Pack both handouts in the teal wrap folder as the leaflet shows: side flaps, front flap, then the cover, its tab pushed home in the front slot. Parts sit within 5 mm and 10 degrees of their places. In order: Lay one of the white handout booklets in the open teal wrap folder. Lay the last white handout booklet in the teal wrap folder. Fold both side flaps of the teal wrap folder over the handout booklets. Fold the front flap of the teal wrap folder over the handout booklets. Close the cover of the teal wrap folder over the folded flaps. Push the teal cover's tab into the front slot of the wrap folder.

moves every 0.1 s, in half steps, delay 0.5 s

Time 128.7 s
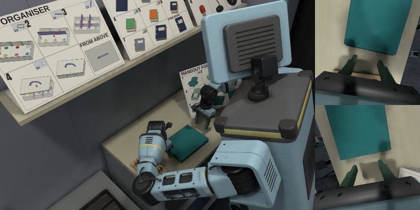C539 R546751510485598486434500575060e617675555 L492752463515598514567500425059e477701379

hold
hold
hold
hold
hold
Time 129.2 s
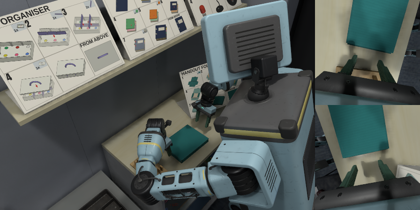C539 R546748510485598486434500575060e618673555 L492748463515598514566500425059e476699379

R498530496 L502524504
R493558491 L507548507
R488564487e467526496 L513554510
R484548486 L516542514e509514511
R484528486 L513526510
R489510489 L509508509
L509502507
L507498507
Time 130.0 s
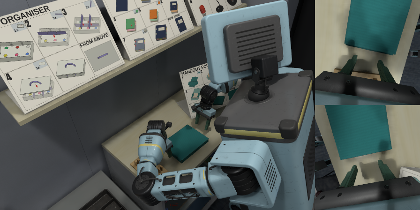C539 R546755509485598486434501575060e616676555 L493754464515598513566500425059e478702379

R500498500 L505498505
L507498505
L506500503
L507500505
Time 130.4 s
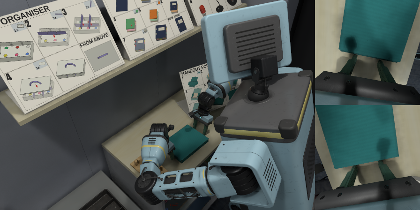C539 R543761506485598486434500575060e610679554 L496760466515598513566500425059e479704382

R498500498
hold
hold
hold
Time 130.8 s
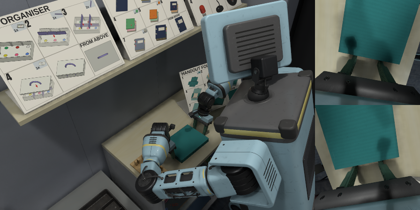C539 R543761507485598486434500575060e610679554 L497759467515598513567500426059e480704383

hold
L504498502
L502498500
L500500498
R500498498 L498500496
R502500500 L498500496
R502500504 L496500497
R505500507 L496500497
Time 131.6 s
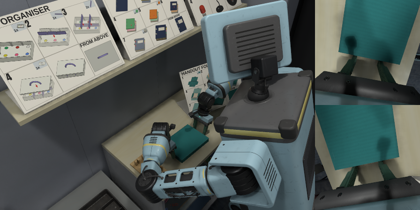C539 R543761507485598487434500575060e610679554 L497760467515598513567500426059e480704384

R507500507 L496500497
R507500505 L493500495
R504500503 L493500493
L495500495
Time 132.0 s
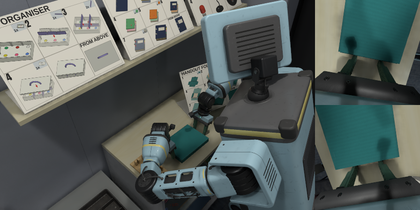C539 R543761507485598486434500575060e610679554 L497759467515598514567500425059e480704383

hold
hold
hold
hold
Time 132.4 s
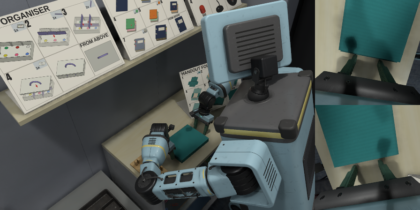C539 R544761508485598486434500575060e612679554 L495759466515598514566500425059e479704382

R502486502500500500530 L496488498500500500530
R504470503 L493478495
R505462505 L493472493
R507462505 L495472493
R514456498502500500500 L498462486
R521452493504500498500 L502452480498500502500
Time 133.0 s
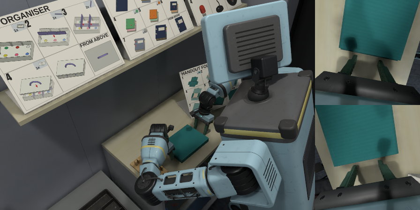C539 R544761508485598486434500575060e612679554 L495759465515598514566500425059e479704381

R523450491503500496500 L505448475496500502500
R523448493 L507448473496500502500
R525448491502500496500 L507450475497500504500
R525448491503500496500 L505448475497500504500
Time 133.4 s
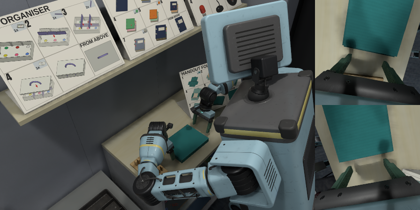C539 R545754509485598486434500575090e615675555 L494754464515598514566500425089e478702380

R523448491503500496500e508472501 L505448475496500502500
R521452491 L505452477496500502500
R513472494502500498500 L505470487
R506492497
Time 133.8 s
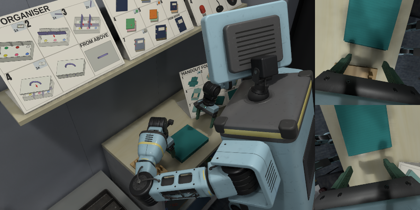C539 R550743507486598488434500575090e620671556 L494743459514598512567500425089e475697376

R500500500 L500500500
hold
hold
hold
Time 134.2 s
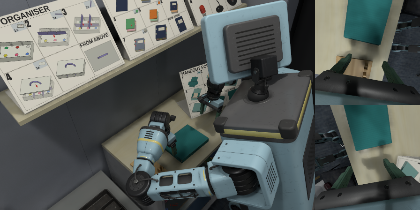C539 R555732505489599490434500575090e623666556 L496732454510599510567501425089e473692374

hold
hold
hold
hold
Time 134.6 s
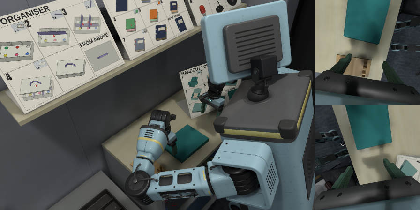C539 R556731505490599491434500575090e623665556 L496731453510599510567500425089e473692374

hold
hold
hold
hold
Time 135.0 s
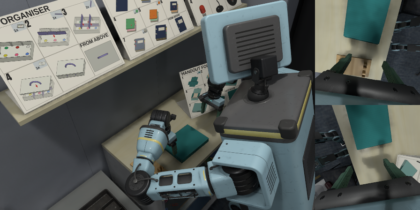C539 R556731505490599491434500575090e623665556 L496731453510599510567500425089e473692374

hold
hold
hold
hold
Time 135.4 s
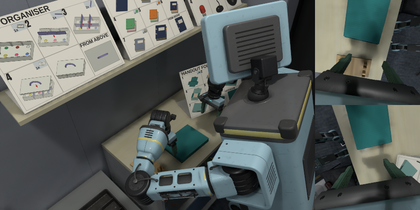C539 R556731505490599491434500575090e623665556 L496731453510599510567500425089e473692374

done
